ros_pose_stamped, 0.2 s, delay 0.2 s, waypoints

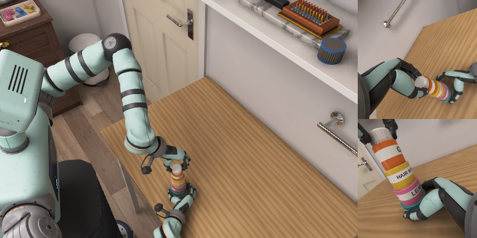R 461 -43 20, -9 93 -37, 100 9 0, 52, tips 13 8 105, 18 72 105, 4 73 105. L 461 -46 161, 0 0 -100, -100 5 0, 29, tips 13 -18 105, 18 -60 105, 3 -59 106. Base. Camera 353 -604 1062, 14 64 -76, 96 -27 -4
right_pose: {position: {x: 0.4609, y: -0.0428, z: 0.0201}, orientation: {x: -0.557, y: -0.612, z: -0.379, w: 0.414}}
right_gripper: {position: 0.0519}
right_thumb: {thumb_x: 0.0135, thumb_y: 0.0078, thumb_z: 0.1045}
right_index: {index_x: 0.0176, index_y: 0.0717, index_z: 0.1048}
right_middle: {middle_x: 0.0041, middle_y: 0.0729, middle_z: 0.1050}
left_pose: {position: {x: 0.4612, y: -0.0456, z: 0.1606}, orientation: {x: 0.690, y: -0.724, z: -0.002, w: 0.000}}
left_gripper: {position: 0.0290}
left_thumb: {thumb_x: 0.0126, thumb_y: -0.0179, thumb_z: 0.1048}
left_index: {index_x: 0.0175, index_y: -0.0600, index_z: 0.1053}
left_middle: {middle_x: 0.0030, middle_y: -0.0589, middle_z: 0.1059}
base: {forward: 0.0000, left: 0.0000, turn_left: 0.000}

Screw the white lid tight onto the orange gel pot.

right_pose: {position: {x: 0.4611, y: -0.0434, z: 0.0174}, orientation: {x: -0.558, y: -0.612, z: -0.379, w: 0.413}}
right_gripper: {position: 0.0380}
right_thumb: {thumb_x: 0.0131, thumb_y: 0.0398, thumb_z: 0.0976}
right_index: {index_x: 0.0169, index_y: 0.0499, index_z: 0.1022}
right_middle: {middle_x: 0.0043, middle_y: 0.0612, middle_z: 0.1035}
left_pose: {position: {x: 0.4614, y: -0.0453, z: 0.1603}, orientation: {x: 0.578, y: -0.816, z: -0.003, w: 0.000}}
left_gripper: {position: 0.0112}
left_thumb: {thumb_x: 0.0140, thumb_y: -0.0334, thumb_z: 0.1005}
left_index: {index_x: 0.0175, index_y: -0.0520, index_z: 0.1033}
left_middle: {middle_x: 0.0040, middle_y: -0.0549, middle_z: 0.1038}
